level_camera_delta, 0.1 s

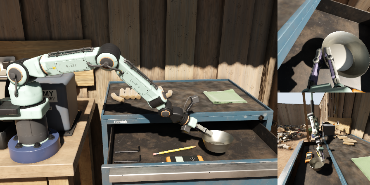R 252 455 837, 81 56 17, 42 -36 -83, 5. Camera 1371, 0 33 94, 100 1 0

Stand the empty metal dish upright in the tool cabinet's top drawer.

R500520500500500500495
